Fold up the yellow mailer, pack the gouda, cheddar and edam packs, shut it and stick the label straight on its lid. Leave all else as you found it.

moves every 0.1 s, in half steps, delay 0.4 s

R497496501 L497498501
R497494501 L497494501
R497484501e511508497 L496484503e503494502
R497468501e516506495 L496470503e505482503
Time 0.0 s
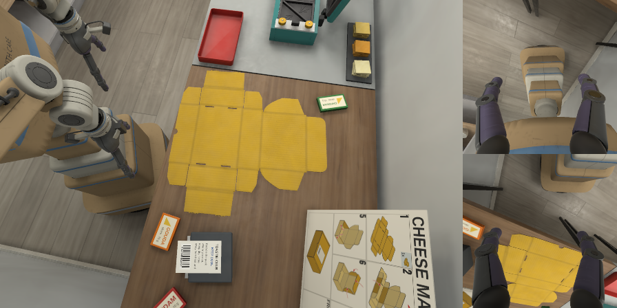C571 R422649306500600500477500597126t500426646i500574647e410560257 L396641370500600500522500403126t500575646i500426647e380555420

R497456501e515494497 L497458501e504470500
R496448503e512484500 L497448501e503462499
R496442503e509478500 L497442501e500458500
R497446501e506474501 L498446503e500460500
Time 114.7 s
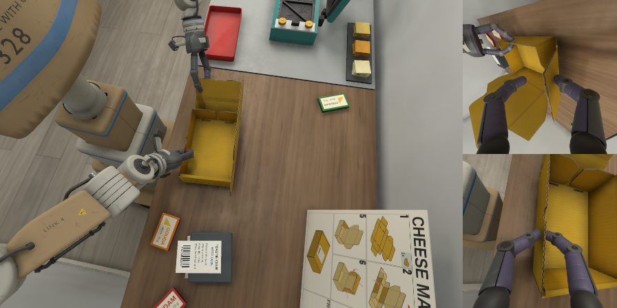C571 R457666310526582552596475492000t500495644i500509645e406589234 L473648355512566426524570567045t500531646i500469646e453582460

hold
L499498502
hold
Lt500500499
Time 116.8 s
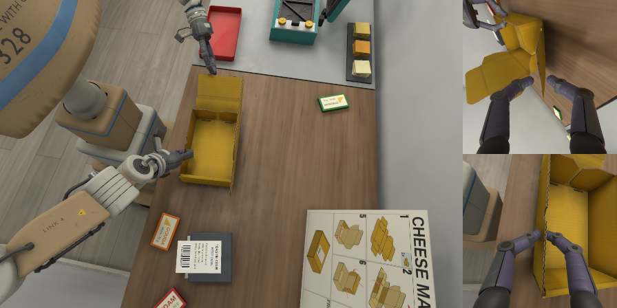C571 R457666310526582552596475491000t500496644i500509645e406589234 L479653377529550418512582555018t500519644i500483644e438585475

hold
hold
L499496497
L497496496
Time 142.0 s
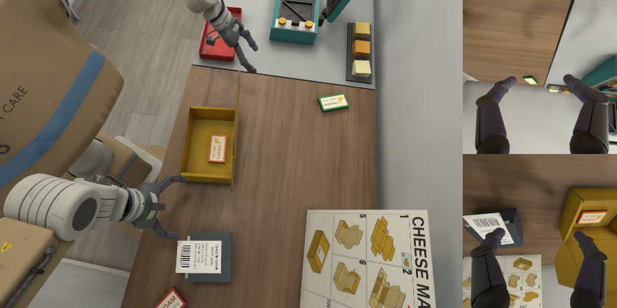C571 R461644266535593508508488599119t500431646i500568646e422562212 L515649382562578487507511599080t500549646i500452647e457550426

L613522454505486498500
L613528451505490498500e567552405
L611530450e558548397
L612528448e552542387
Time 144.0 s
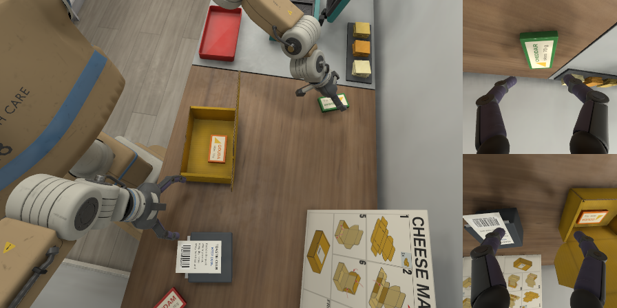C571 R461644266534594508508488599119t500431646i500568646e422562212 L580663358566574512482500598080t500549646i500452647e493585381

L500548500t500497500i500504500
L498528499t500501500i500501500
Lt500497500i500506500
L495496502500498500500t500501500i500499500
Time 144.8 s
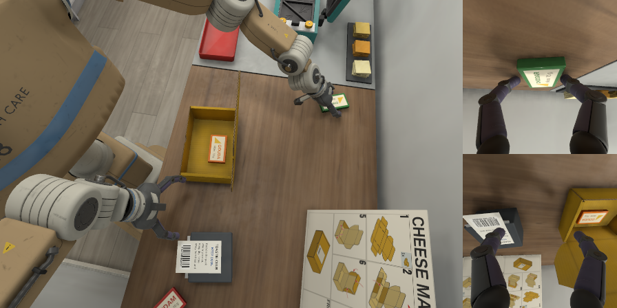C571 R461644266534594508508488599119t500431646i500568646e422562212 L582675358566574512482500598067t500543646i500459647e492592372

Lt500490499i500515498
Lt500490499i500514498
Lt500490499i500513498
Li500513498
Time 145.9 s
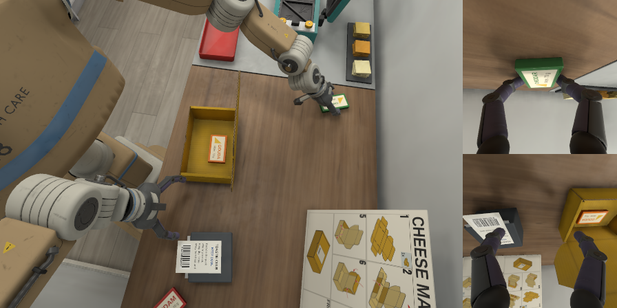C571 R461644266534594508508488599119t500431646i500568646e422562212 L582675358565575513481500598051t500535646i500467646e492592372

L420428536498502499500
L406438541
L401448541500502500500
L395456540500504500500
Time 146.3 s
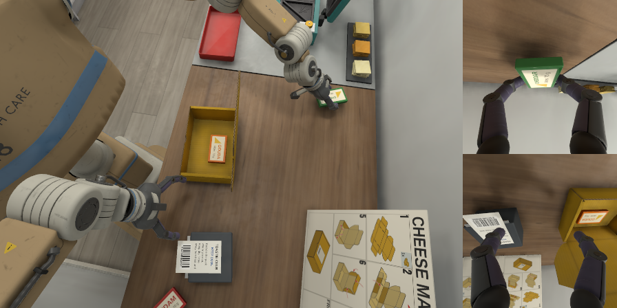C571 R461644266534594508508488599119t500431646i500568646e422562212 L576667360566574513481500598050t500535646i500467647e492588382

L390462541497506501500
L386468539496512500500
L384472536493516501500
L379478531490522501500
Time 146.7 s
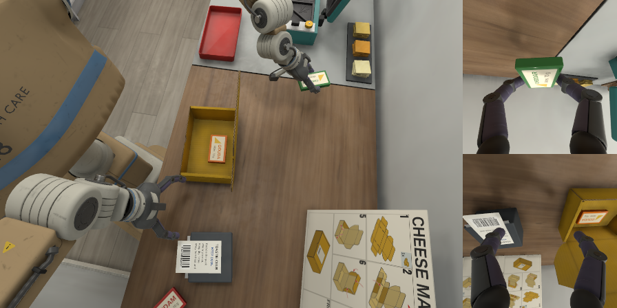C571 R461644266534594508508488599119t500431646i500568646e422562212 L557655369566574511483500598050t500535646i500467647e484578403

L378482525490526501500e428424547
L376484524488528500500e434432532
L376482524487528499500e444438521
L377482527488530498500e456452512
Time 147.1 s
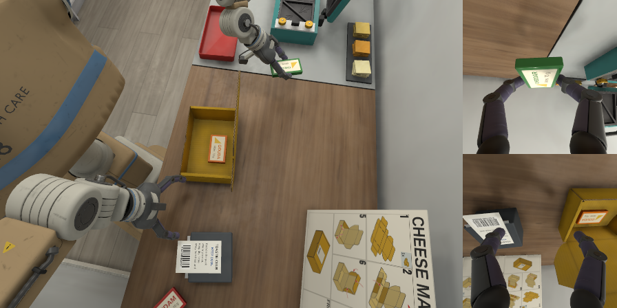C571 R461644266534594508508488599119t500431646i500568646e422562212 L534650376567574503492504600050t500535646i500467647e471565419

L384482527488528498500e464466507
L416486519490520497500
L461492508
L488498500498504499500
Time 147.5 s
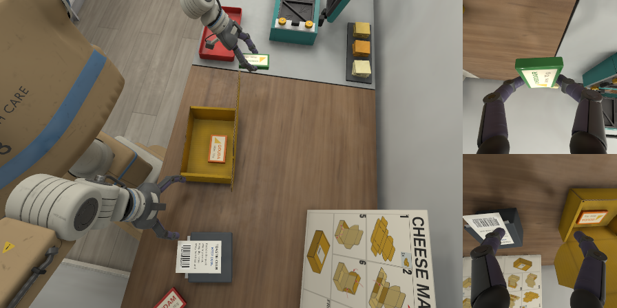C571 R461644266534594508508488599119t500431646i500568646e422562212 L509647381565574484511512599050t500535646i500468647e458550426

L497498501
hold
hold
L497496496
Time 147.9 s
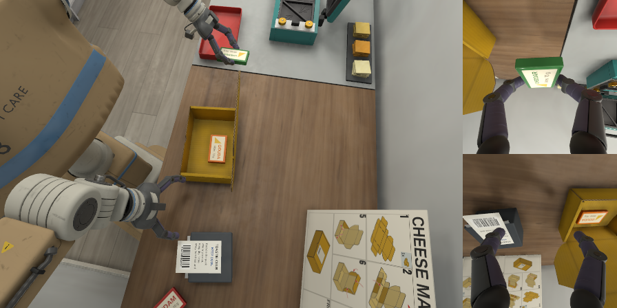C571 R461644266534594508508488599119t500431646i500568646e422562212 L495645384564572473522517596050t500535646i500468647e453545427

R496498495 L499496493 B499501501
R496498491 L500498488 B498502503
R495498488500502500500 L501498487500502500500 B498503504
R496496486 L503498483 B497504505
R496496482500504500500 L506496478500502500500 B497504506
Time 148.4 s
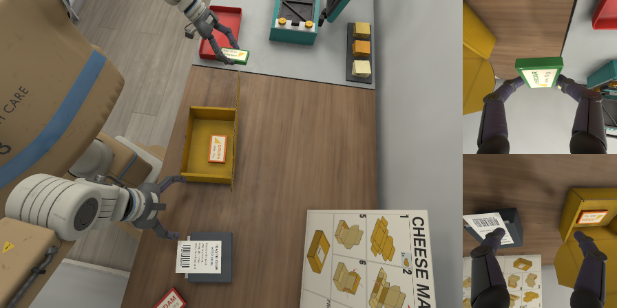C571 R461644266534594508508488599119t500431646i500568646e422562212 L495645384563572472523517596050t500535646i500468647e453545427

R494498478 L508496474500504500500 B496505507
R495498472500504500500 L508496470 B495506508
R493498471500504500500 L509498468500504500500 B494507510
R493496468500504500500 L511496465500504500500 B494508511
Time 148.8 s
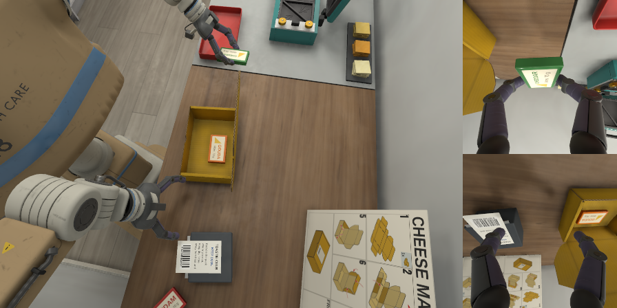C571 R461644266534594508508488599119t500431646i500568646e422562212 L495646384563572472523517596050t500535646i500468647e452546429

R494498467500504500500 L511496460500504500500 B493509512
R494498462500504500500 L514496455500506500500 B492509513
R492498461500506500500 L515498453500506500500 B492510514
R491498458500506500500 L514496451501506498500 B492511514
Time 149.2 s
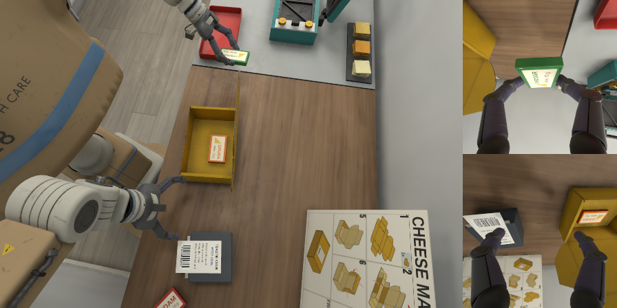C571 R461644266534594508508488599119t500431646i500568646e422562212 L495646384563572472523517596050t500535646i500468647e450548434

R492498457500506500500 L515498449500506500500 B491511514
R492498452500506500500 L519498446500506500500 B490511516
R491496451500506500500 L518496444500506500500 B490512517
R491498451498506499500 L516496443500506500500 B490512517
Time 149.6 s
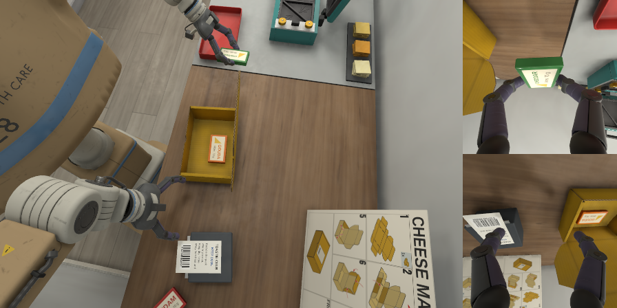C571 R461644266534594509508488599119t500431646i500568646e421562212 L495646384563572472523517596050t500535646i500468647e448552440

R492498449498508499500 L520496440500508500500 B489513517
R492498449500508500500e475492463 L519498442500508500500 B489513518
R491496447500508500500 L519498437498508499500 B489514519
R492496445500508500500 L519498437498506499500 B489514519
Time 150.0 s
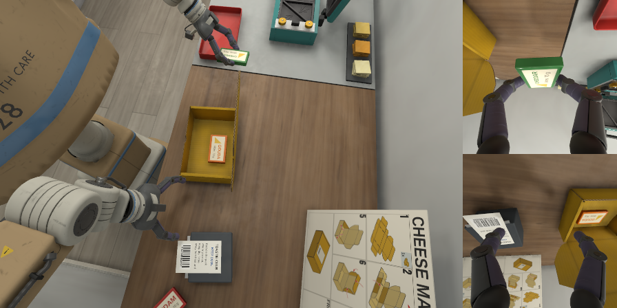C571 R461644266534594509507488599119t500431646i500568646e420562212 L495646384563572473523517596050t500535646i500468647e445558448

R492498445500506500500 L520496436500506500500 B489513518
R492498445500506500500 L520496436500508500500 B489513519
R490498444500508500500 L520496436500508500500 B489514519
R491498447500508500500 L521496438500508500500 B489514519
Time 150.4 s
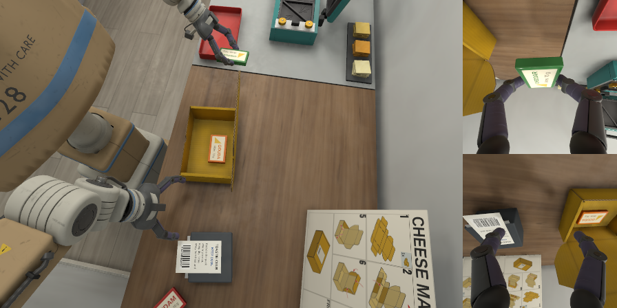C571 R461644266534594508508488599119t500431646i500568646e418561213 L495646384563572472523517596050t500535646i500468647e443565455

R491498447500508500500 L521498438500508500500 B489514519
R491498447500508500500 L520498440500506500500 B489513518
R491498447500508500500 L521498438500506500500 B489513518
R492498449500506500500 L520496440502508501500e554514448 B489512517
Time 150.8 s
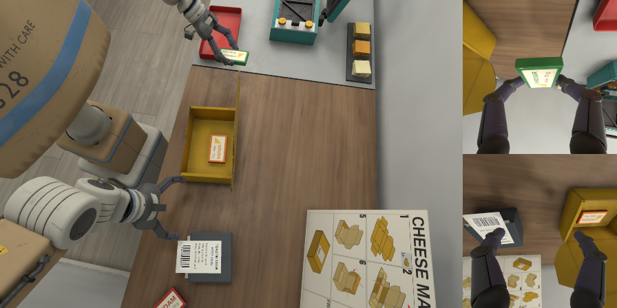C571 R461644266534594509507488599119t500431646i500568646e415561214 L494646384564572472522517596050t500535646i500468647e443573460

R492498449498506499500 L518496444502508501500e552510449 B490512517
R492498449498506499500 L518496444500506500500e546512450 B490512517
R493496455500506500500 L518498448500506500500e538514453 B490512516
R492496457500506500500 L518498448500506500500e537510454 B491512515
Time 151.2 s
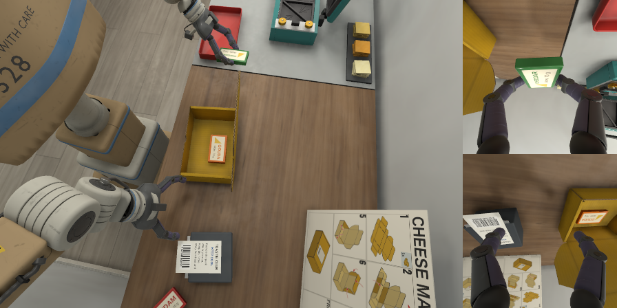C571 R461644266534594509508488599119t500431646i500568646e412562216 L495646384564572472522517596050t500535646i500468647e444579461

R491498458500506500500 L516496452500506500500 B491511515
R494498462500506500500 L515498453500506500500 B492510514
R494498462500506500500 L514496455 B492509513
R495498465 L513496461500504500500 B493508512
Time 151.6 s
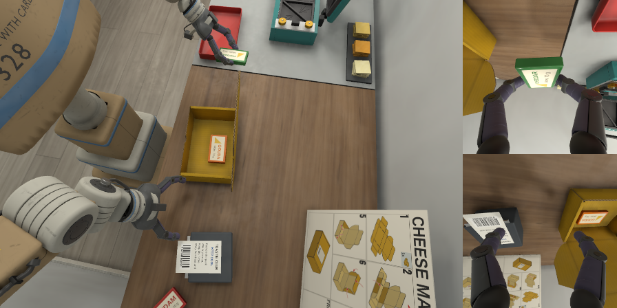C571 R461644266534594509507488599119t500431646i500568646e408561218 L494646384563572473522517596050t500535646i500468647e445582461

R495498468500504500500 L512496463500504500500 B493508511
R495496472500504500500e485492489 L510496466501504498500 B494508510
R495496476500504500500 L508496473501504498500 B495507509
R496496479 L509498475500504500500 B496506508
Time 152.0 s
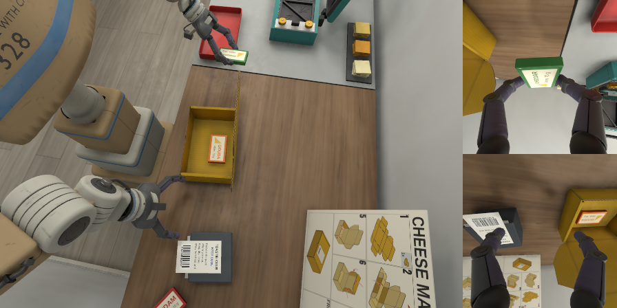C571 R461644266534594509507488599119t500431646i500568646e405561220 L494646385563572473522517596050t500535646i500468647e444583461

R495498481500504500500 L507498479 B496505507
R497498485 L505496482 B497504505
R497498489 L502496488498502499500 B497503504
R497498494 L500496491 B498502503
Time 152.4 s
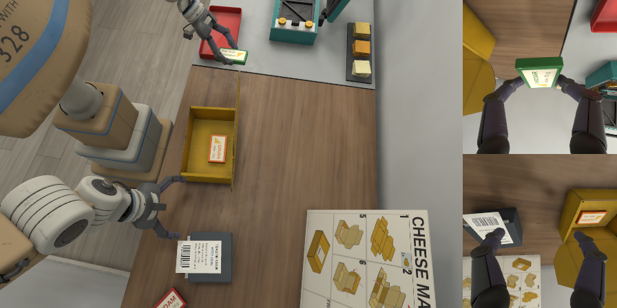C571 R461644266534594509507488599119t500431646i500568646e403560222 L494646385564572473522516596050t500535646i500468647e443585460

R497498496 L500498496
L499496497
hold
R497496501
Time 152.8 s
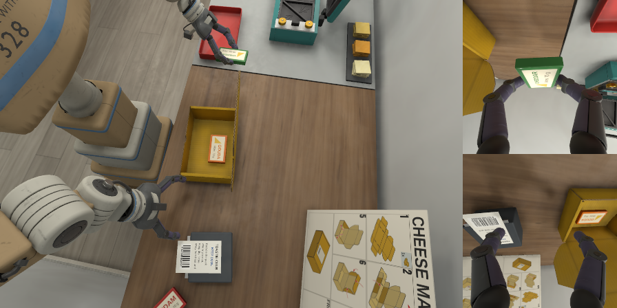C571 R461644266534594509507488599119t500431646i500568646e402561223 L494645385564572473522517596050t500535646i500468647e442585460

hold
hold
hold
R490500453500516504500 L471500465503506499500
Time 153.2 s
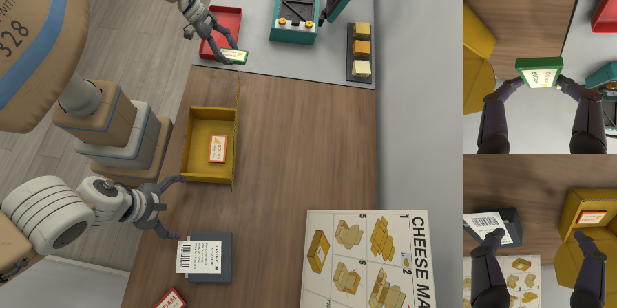C571 R461644266534594509506488599119t500431646i500568646e402561223 L494646385564572473522517596050t500535646i500468647e441585460

R482504405498532508500 L444502427508512498500
R477506377499540511500 L433504407511514497500
R478508380498540512500 L437502405509514496500
R480506385496538511500 L448504409508512498500e520520392
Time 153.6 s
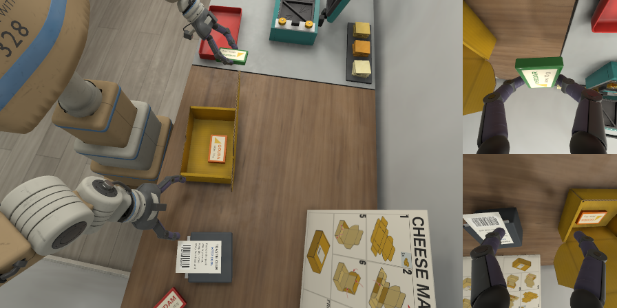C571 R461644266534594509507488599119t500432646i500568646e401561223 L494646384564572473522517596050t500535646i500468647e441585461

R480506385496538511500 L456506407508512498500e515514384
R479508387496538511500 L472506404508512498500
R479512390496538511500 L481508400507512499500
R482518401495534509500 L492506399507510499500
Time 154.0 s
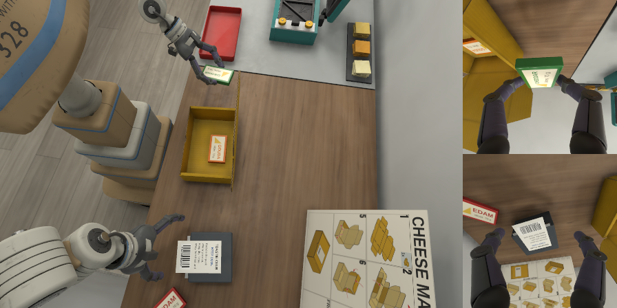C571 R457646240527596499535491593119t500432646i500568646e393561219 L481647365562572471532510594050t500535646i500468647e446591444

R485530413496530507500e518508508 L501508397505510498500
R488552436497522505500e530514512 L508508396505510498500
R492564457497514505500e534530517 L514506402505510498500
R494546478e523526513 L509500439
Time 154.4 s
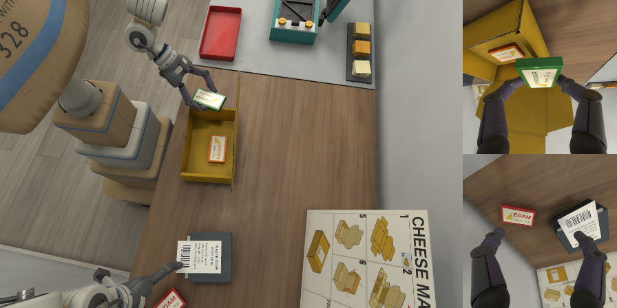C571 R453649216518598492560496580119t500432646i500568646e390561218 L476649344561574470540504592050t500535646i500468647e448593421

R496516495498502499500 L503496479
hold
hold
hold
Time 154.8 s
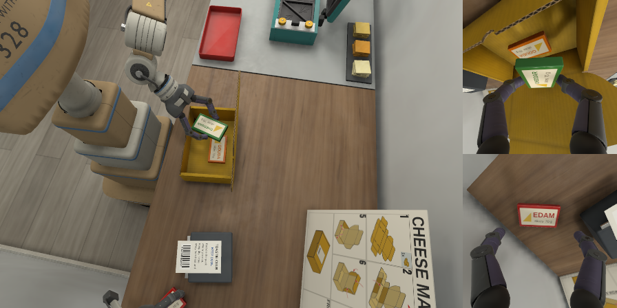C571 R451661203512599488571500571119t500432646i500568646e394565220 L478652322559575470546500589050t500535646i500468647e445589401

hold
R498496503 L500498504
R499496506 L499500506
hold
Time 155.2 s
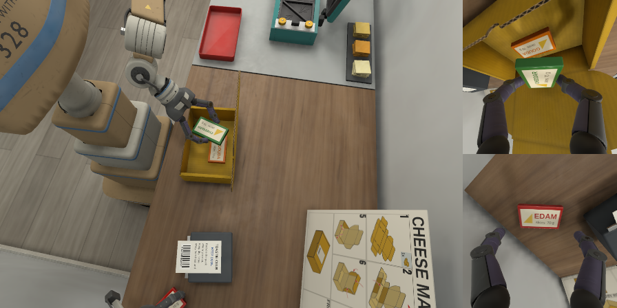C571 R450662203513598488571500571119t500432646i500568646e394566220 L478652322559574469546500589050t500535646i500468647e445588399

L497498505
hold
hold
R496524503t500503500i500498500 L502526501
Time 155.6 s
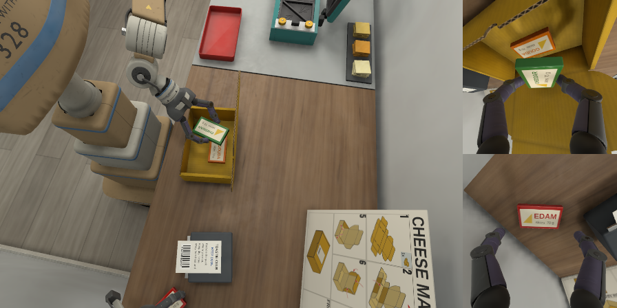C571 R451662203513598488571500571119t500432646i500568646e395566220 L478652322559574469546500589050t500535646i500468647e445588400

R495552504t500505501i500493502 L504554500
R495562504t500505500i500495500 L504562497
R496552503t500502500i500496501 L502558497
R496530503t500501499i500498499 L500552500
Rt500509499i500490499 L501542503t500493499i500510498
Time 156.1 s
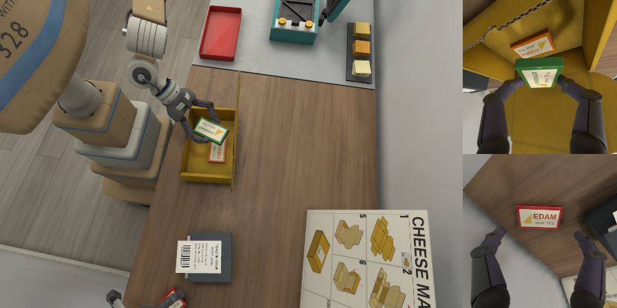C571 R451664203512598488571500571118t500432646i500567646e395567220 L478654322559575469546500589050t500535646i500468647e445589400

Rt500510499i500490499 L499524502t500498500i500503500
Rt500509500i500496500 L496512503t500501500i500499500
Rt500502500i500499500 Lt500503500i500497500
Rt500497501i500493501 Lt500505500i500495500
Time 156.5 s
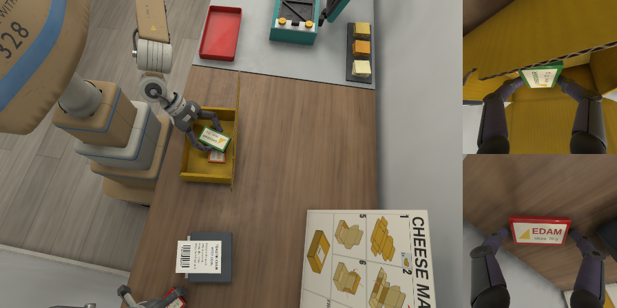C571 R450675203512599488571500571108t500437646i500561647e398573223 L479667321559575470546500589050t500535646i500468647e442593397

Rt500500501i500486500 Lt500509500i500489500
R497496501t500505501i500484500 Lt500506500i500487500
Rt500508501i500489500 Lt500502500i500487500
R497488501t500514500i500487499 L496496503i500489500
